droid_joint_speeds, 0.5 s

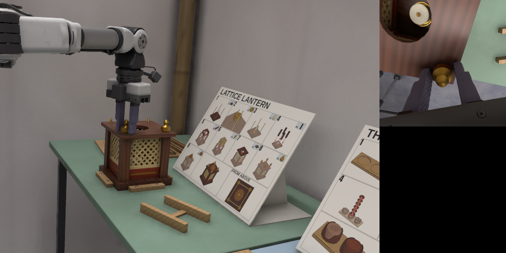R joints 99 96 -84 132 -81 90 6, 538 -191 168, 0 0 -100, 46 -89 0, 33. Torso joints 663. Base. Camera 160 -1197 420, 48 85 -22, 88 -47 9

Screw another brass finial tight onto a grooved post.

[-0.02, -0.11, 0.05, -0.01, -0.04, 0.11, -2.17, 0.70, 0.000, 0.000, 0.000, 0.000]
